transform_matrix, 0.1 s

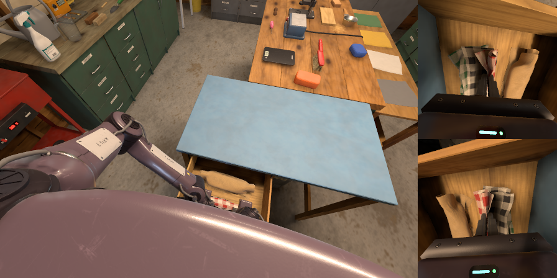R 268 -88 791, 26 0 -97, -97 0 -26, 3. L 268 78 791, 27 1 -96, 96 1 27, 3. Base. Camera 119 18 1619, 50 14 -86, 27 -96 0
right matrix: 0.002 -0.965 0.262 0.268 -1.000 -0.001 0.003 -0.088 -0.003 -0.262 -0.965 0.791; gripper: 0.003
left matrix: -0.007 0.964 0.267 0.268 1.000 0.005 0.008 0.078 0.006 0.267 -0.964 0.791; gripper: 0.003
base: 0.000 0.000 0.000

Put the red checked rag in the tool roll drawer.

right matrix: 0.001 -0.980 0.199 0.261 -1.000 -0.001 0.004 -0.088 -0.004 -0.199 -0.980 0.784; gripper: 0.000
left matrix: -0.007 0.979 0.204 0.261 1.000 0.005 0.009 0.078 0.008 0.204 -0.979 0.784; gripper: 0.000
